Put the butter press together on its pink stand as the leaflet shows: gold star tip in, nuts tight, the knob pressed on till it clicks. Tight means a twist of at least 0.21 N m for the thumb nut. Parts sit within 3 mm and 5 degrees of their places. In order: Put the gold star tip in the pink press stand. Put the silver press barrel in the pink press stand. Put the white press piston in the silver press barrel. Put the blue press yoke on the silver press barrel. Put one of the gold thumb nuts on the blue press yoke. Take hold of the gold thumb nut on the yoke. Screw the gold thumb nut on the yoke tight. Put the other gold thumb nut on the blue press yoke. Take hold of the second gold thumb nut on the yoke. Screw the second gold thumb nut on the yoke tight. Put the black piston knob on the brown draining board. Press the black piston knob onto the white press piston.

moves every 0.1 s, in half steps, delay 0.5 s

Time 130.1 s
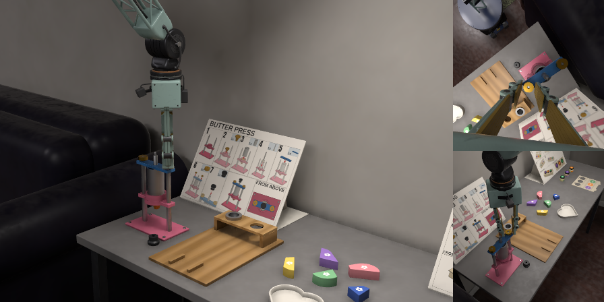C517 R460630654500600499483501598037e404467585

R500498500500416500500
R500500500500416500500
R500500500500418500500
R502500500498418500500
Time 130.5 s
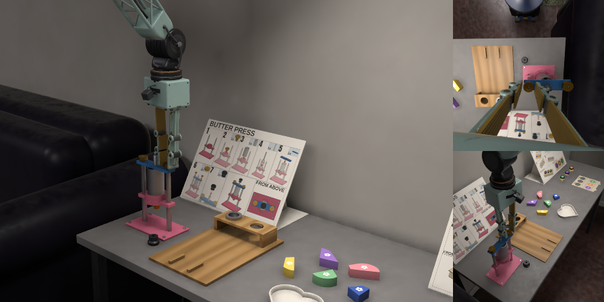C517 R460630654500600500425501566037e405467585

R500500500498416500500
R500500500500416500500
R500500500500416500500
R500500500500416500500
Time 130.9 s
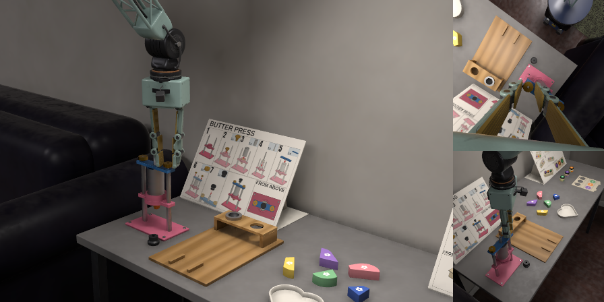C517 R460630654500600500402500518037e404467585

R500502500500418500500
R500500498500418502500
R500500500500416502500
R500500500500416500500
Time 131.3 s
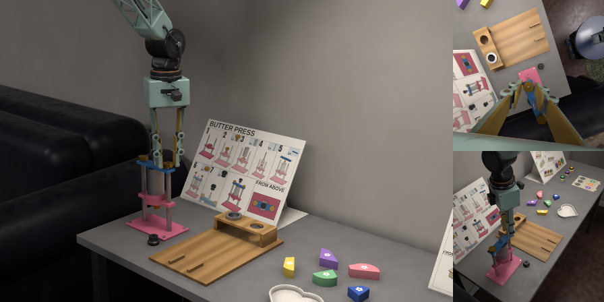C517 R460630654500600500409500459037e404467585

R500500500500418500500
R500498500500418500500
R500500500500416500500
R500500500500426500500
